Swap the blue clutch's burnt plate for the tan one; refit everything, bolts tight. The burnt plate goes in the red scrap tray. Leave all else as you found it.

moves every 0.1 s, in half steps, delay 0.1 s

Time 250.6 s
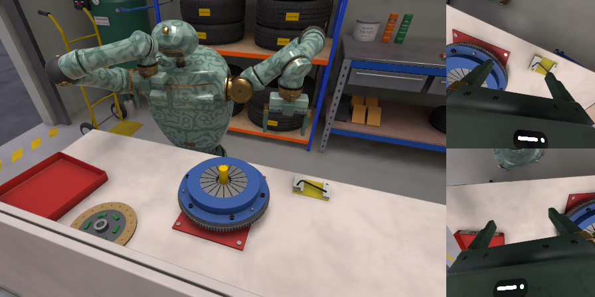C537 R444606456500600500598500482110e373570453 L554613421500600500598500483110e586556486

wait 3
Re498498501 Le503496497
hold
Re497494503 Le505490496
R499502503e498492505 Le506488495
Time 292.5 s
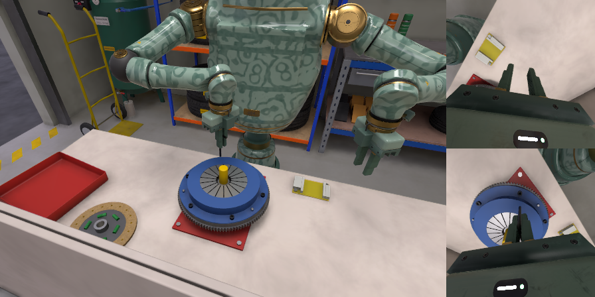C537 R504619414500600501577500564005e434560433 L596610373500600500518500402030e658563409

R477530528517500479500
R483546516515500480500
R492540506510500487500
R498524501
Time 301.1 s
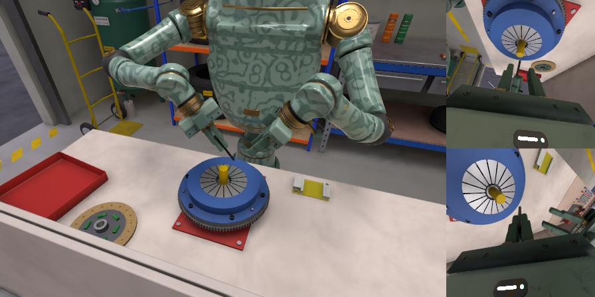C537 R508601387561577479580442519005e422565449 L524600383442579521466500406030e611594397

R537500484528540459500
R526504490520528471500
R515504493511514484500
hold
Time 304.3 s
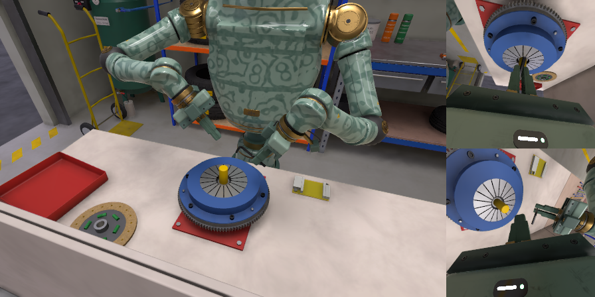C537 R503601399560577479580445524000e416564459 L530615387450585516463496407006e613600405

R500556555472434545500 L606568523483516472500e577494540
R500554555478432545500 L608568522485516472500e575492545
R500554555480432544500 L608568522485516472500e572492549
R498554555484430542500 L606568523486516473500e567490551
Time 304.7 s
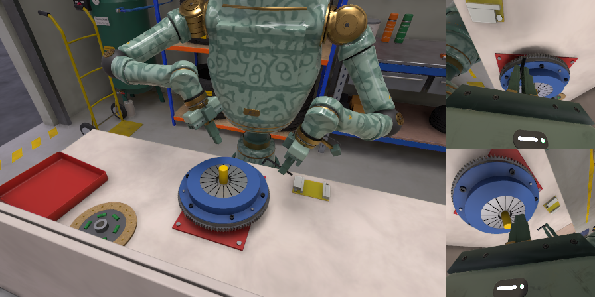C537 R503613410540591486569480570000e418566457 L552629392470595510452494412006e629599414

R498554555489428540500 L606570523488516473500e564486555
R498552554495426537500 L606568521488514473500e557482554
R500552555498426536500 L600566519488514473500e551480551
R498554555502426534500 L580560517492512477500e536486541
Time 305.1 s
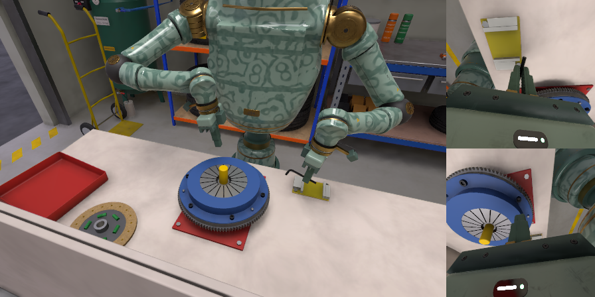C537 R502625422518598494525501597000e422568451 L574644397490599503442496419006e643596426

R498552549503432531500 L556548512495508485500
R498534529505456520500 L528528505497504493500
R499512512 L509508500
R499500503
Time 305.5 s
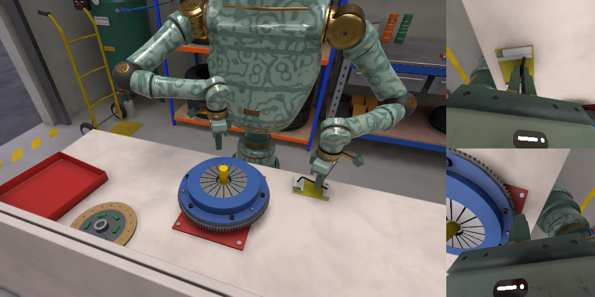C537 R501633430502600499484501599000e429572445 L585653399499600500437500422006e648594433

R501498502500502500500
hold
hold
R501524497501496502500 L503514501499500498500
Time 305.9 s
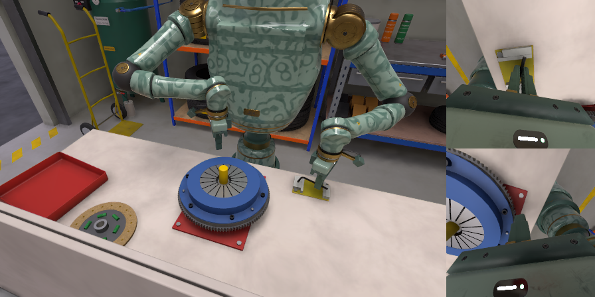C537 R501633430501600499484501599000e430572444 L585652399499600500437500422006e649594433

R500544496501494502500 L503524501
R501534497501496502500 L503518501
L501506502500500500520
hold
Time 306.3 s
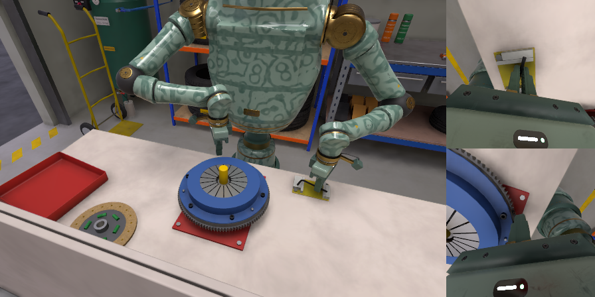C537 R502640429500600500482500598000e431575445 L585656399500600500437500422006e648595434

hold
hold
L500496500
L500476500
L497456497
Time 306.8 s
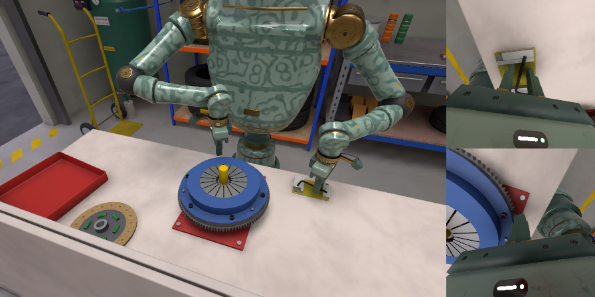C537 R502639429500600500482500598000e431575445 L585656399500600500437500422026e648595434

L474442485500492500500
L449438470500484500474
L427450454500476500500e428530436
L412466445500472500500e410532431
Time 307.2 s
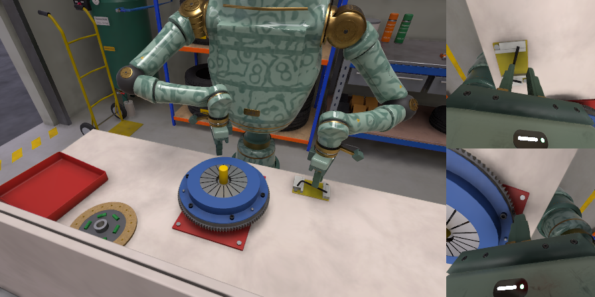C537 R502639429500600500482500598000e431575445 L580645396500600500442500419024e645594426

L407474443500470500500e402524428
L407474443500468500500e403510429
L407476443498468501500e403500436
L407476443498470501500e404492442
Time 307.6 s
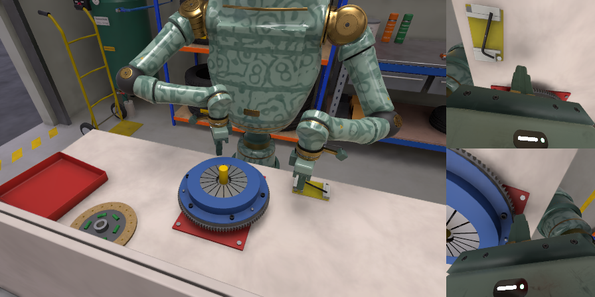C537 R502639429500600500482500598000e431575445 L561639383500600500461500408000e625599411

L407476443498470501500e402488447
L404476442499468503500e399484455
L404482442499468503500e398482467
L404488442498468501500e395478475
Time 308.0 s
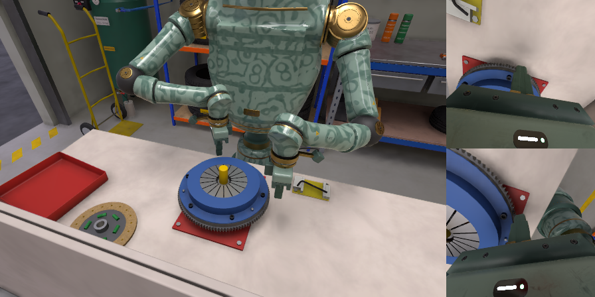C537 R502640429500600500482500598000e431575445 L541634371501600500482500402000e604597399

L406494441498468501500e393472482
L406498441499468503500
L410512446499470503500
L420526453496474502500
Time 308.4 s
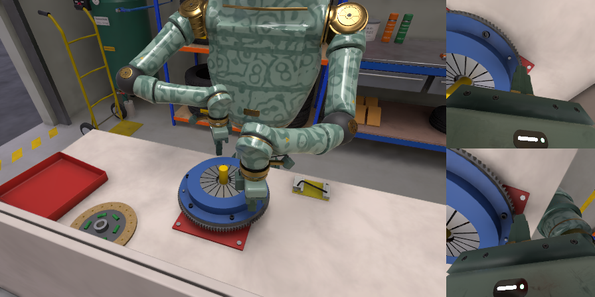C537 R502639429500600500482500598000e431575445 L520632358501600501506501400000e581590394

L449538475496482502500
L480542494
L497530503
hold
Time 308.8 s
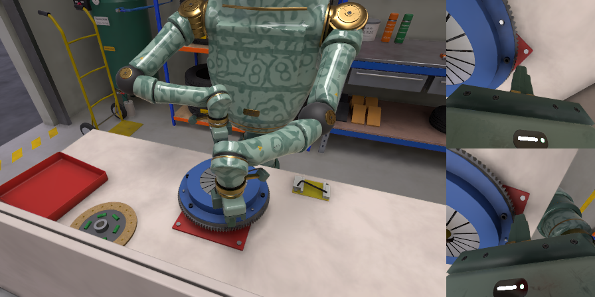C537 R501640429500600500482500598000e431575445 L509639352501600501518500402000e567583393

hold
L502502499
hold
hold
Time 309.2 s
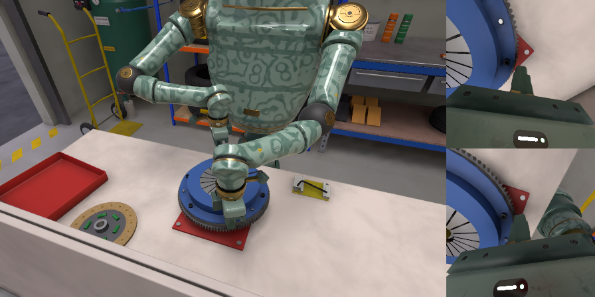C537 R502639429500600500482500598000e431575445 L509641352501600500518500402000e568584394

R504502494 L494504505
R505504487 L488508512
R499502478 L497506523500502500500
R487500471 L514502531
